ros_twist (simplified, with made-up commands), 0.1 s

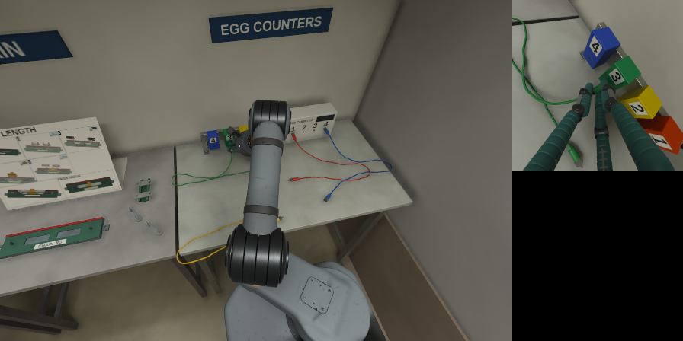R 747 88 76, 63 38 -68, 70 9 71, 18. Base. Camera 13 151 811, 61 -14 -78, -23 -97 0

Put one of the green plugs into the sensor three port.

twist: {linear: {x: 0.047, y: 0.001, z: 0.002}, angular: {x: -0.01, y: -0.02, z: 0.02}}
gripper: {position: 0.000}
cmd_vel: {linear: {x: 0.000, y: 0.000}, angular: {z: 0.00}}
